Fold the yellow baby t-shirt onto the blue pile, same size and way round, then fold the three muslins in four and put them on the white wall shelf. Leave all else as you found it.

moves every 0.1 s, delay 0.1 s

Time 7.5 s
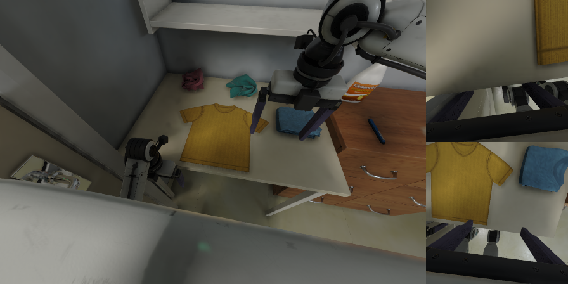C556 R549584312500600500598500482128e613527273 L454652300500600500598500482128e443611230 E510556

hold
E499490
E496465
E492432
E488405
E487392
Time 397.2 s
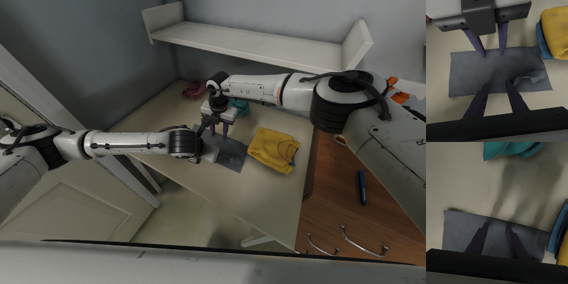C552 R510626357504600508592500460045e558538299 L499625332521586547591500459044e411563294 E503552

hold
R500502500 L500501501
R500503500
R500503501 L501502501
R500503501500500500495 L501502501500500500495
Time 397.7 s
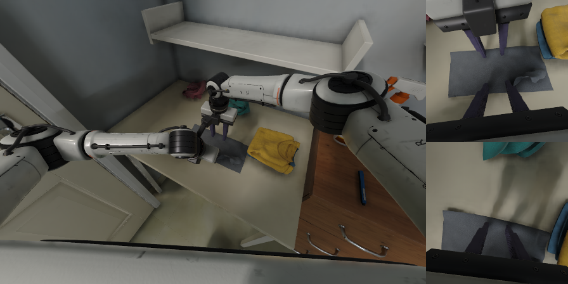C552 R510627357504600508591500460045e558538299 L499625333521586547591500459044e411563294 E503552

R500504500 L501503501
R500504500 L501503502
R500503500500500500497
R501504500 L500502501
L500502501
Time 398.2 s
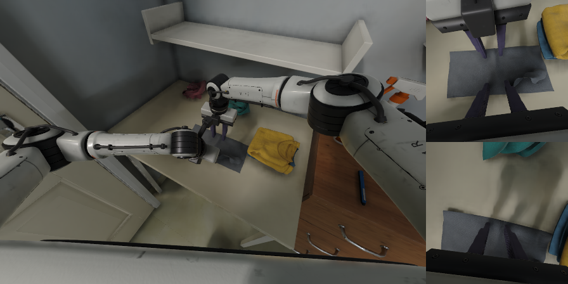C552 R510628357504600508591500459038e557539299 L500626333521586547591500459039e411564294 E503552

R501504500500500500495 L500502502500500500493
L500503502
R500505500
hold
R501504500500500500495 L500503500499500500497
hold
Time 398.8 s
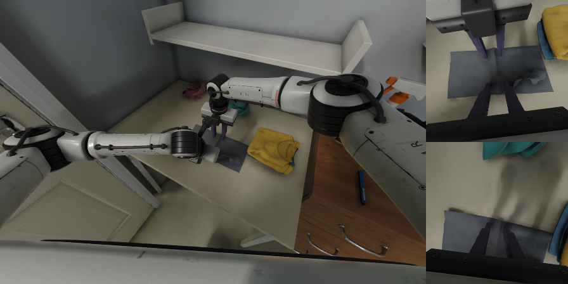C552 R510628357503600508591500459034e557539300 L500627334521585547591500459032e411564294 E503552

R500505500500500500496 L500503501500500500494
hold
R500504499500500500494 L499503500499499500496
hold
R500505500499500500496 L499504501500500500494
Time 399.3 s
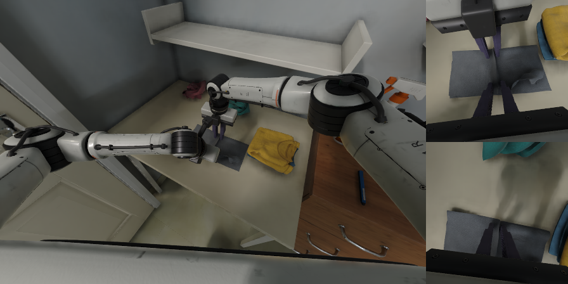C552 R510628357503600509591500459019e557539300 L500627334521585547591500460020e411564294 E503552

hold
R500505499500500500495 L499504500499500501496
hold
R500505500500500500494 L500504500499500500495
R500505500500500500494 L499504500499500500495
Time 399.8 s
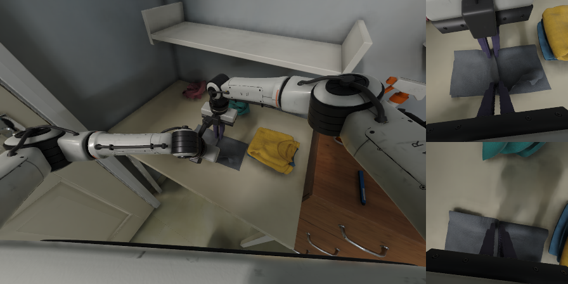C552 R510628357503600508591500459011e557539300 L500627334521586547591500459010e411564294 E503552

hold
L499504500
hold
R500504500
hold
R500505500
hold
L499505501
hold
L499504500
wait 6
L499505501
hold
L499504500
hold
L499504500500500500495
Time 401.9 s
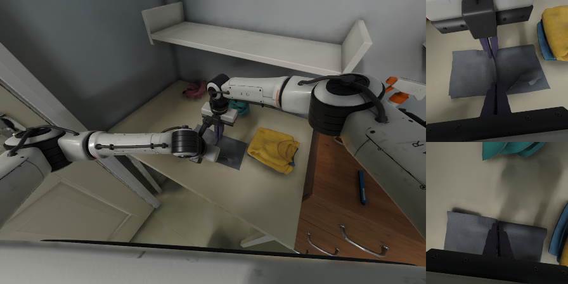C552 R510628357503600509591500459004e558539300 L501627334521586547591500459002e412564294 E503552

L499505500
hold
hold
hold
hold
hold
hold
hold
hold
hold
R500506500
hold
R500505500
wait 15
R500506500
hold
hold
L500501501500500500500
hold
hold
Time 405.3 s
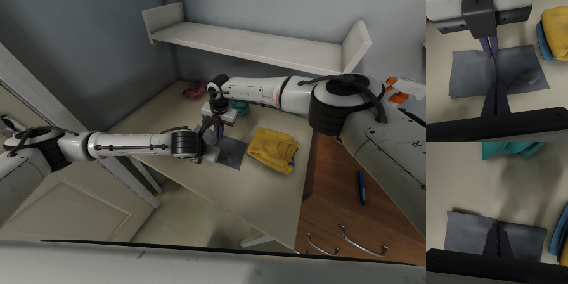C552 R510628357503600509591501459004e558539300 L501627334522585548591500459001e411565294 E503552

hold
L500501500500500500514
R500505500 L499502500499500500500
L499504501
L498504501499500501500
L498504500499500501512
hold
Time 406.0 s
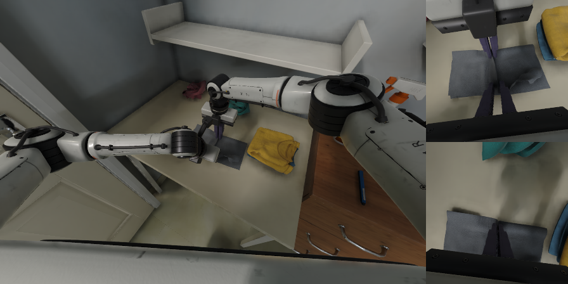C552 R510628357503600509591500459004e558539300 L500627334522585547591500459015e411564294 E503552

L499504501500499500503
R500504500
L499504500499500501500
R499504500498500502500
R499503499497499505500
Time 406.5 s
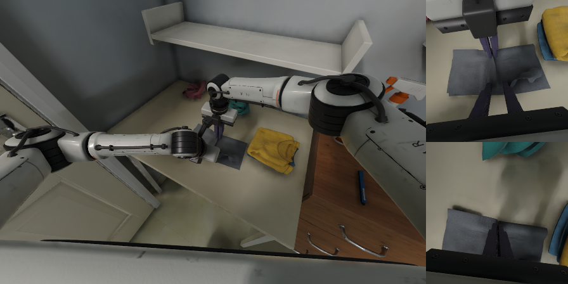C552 R510628357503600509591500459004e558539300 L500627334521585548591500459030e412565294 E503552

R500502499497499506500
R500502500498500506500 L499503500499500500503
R500501500498500506500 L499503500499500500503
R500501500497499506500 L499503500498500501503
R500502500497499506500 L498501500496500502503
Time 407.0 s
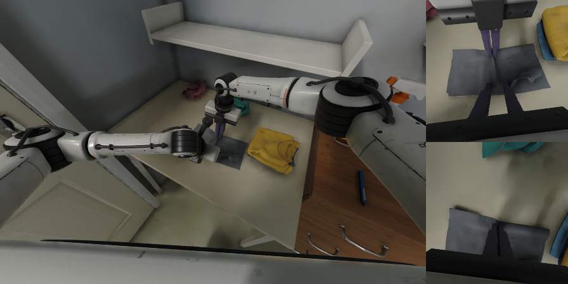C552 R510628357493600504591508460004e562541299 L500626334521586547591500459030e411564294 E503552

R501501500497499507500 L498500499495499503500
R501501500497500507500 L499499499495499503497
R500502500497500507500 L500498499495500502500
R500502500498499506500 L499499499494500502500
R500502500498499504500 L499500499493500503500
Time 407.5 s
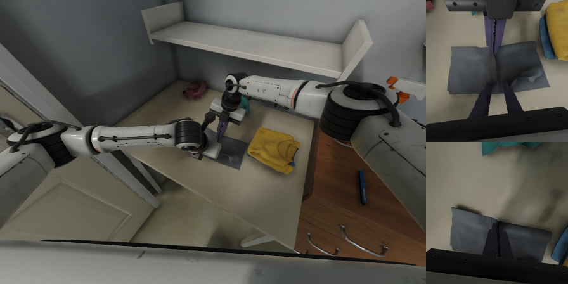C552 R510627357481598499590517460004e566543299 L500626333517590540592500460029e414563296 E503552

R500503500499500503500 L499500499493500504500
L499501498492500503500
R501503499499500502500 L499501498492500503503
R500503499499499502500 L499501498493500503500
R500504499500499502500 L500500498494500503500
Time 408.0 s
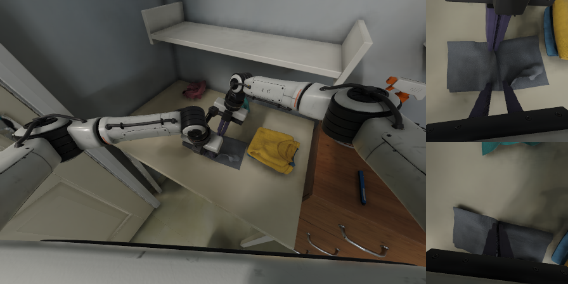C552 R510627357475597497589522460004e568544299 L499626332511596526592500460029e418560298 E503552

R500504500500500502500 L499500498494500503500
L499501499494500503500
R500504499 L499502499494500502497
L500502499495500502500
L500502500495500502496
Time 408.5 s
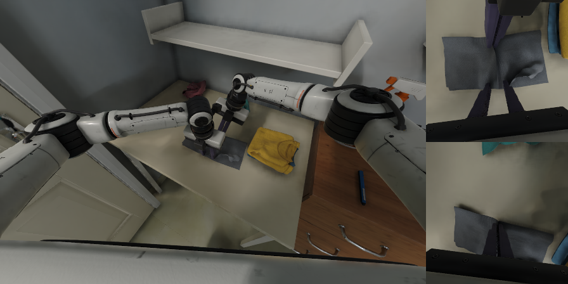C552 R510627357473596497589524461004e569545299 L499626331507599515592500460032e422559300 E503552

L500502500495500502508
L500502500496500502503
L500501500498500501500
L499501500499500500500
hold
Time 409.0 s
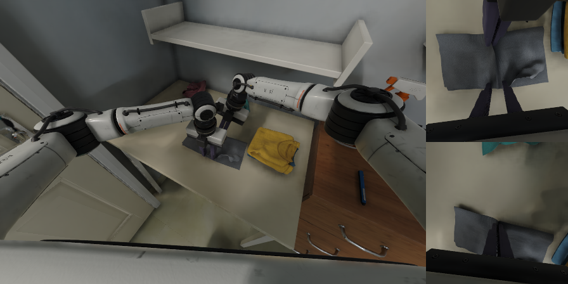C552 R510627357473596497589524461004e570545299 L499627331503600507592500460028e426559301 E503552

hold
L500500501
hold
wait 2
L500502500
L500503500
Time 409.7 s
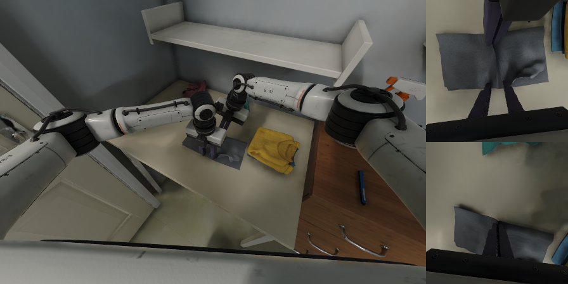C552 R510627357473596497589524461004e570545299 L499627331503600507592500460032e426559301 E503552

L500504501
L500505501500500500492
L500505500
hold
hold
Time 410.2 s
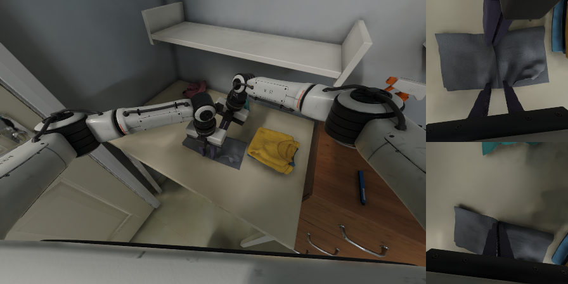C552 R510627357473596497589524461004e570545299 L499628331503600507592500460031e426560301 E503552

L499504500499500501496
hold
L499504500500500501494
hold
L498504501500500500496
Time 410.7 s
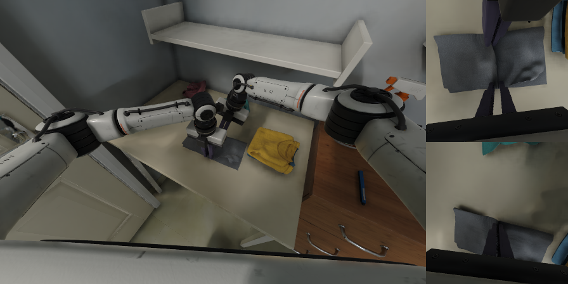C552 R510627357473596497589524461004e570545299 L499628331503600507591500460014e426560301 E503552

hold
L498505500500500501494
L499505500500500501494
hold
hold
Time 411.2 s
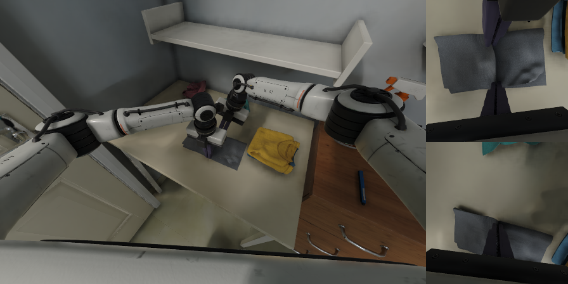C552 R510627357473596497589524461004e570545299 L499628332503600507591500459002e426560301 E503552

hold
L499504500
hold
hold
L499505500
hold
hold
L499504500
hold
L499505500
hold
hold
hold
L499504500
hold
L499505500
hold
hold
hold
hold
L499504500
hold
L499505500
hold
hold
hold
L499504500
hold
L499505500
hold
hold
hold
hold
L499504500
hold
L499505500
hold
hold
hold
hold
L499504500
hold
L499505500
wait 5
L499504500
hold
hold
L500501501500500500500
hold
L500501500
hold
hold
hold
R500503499499500500509 L499502500500500500510
R500503499499500500518 L499504500499500500522
hold
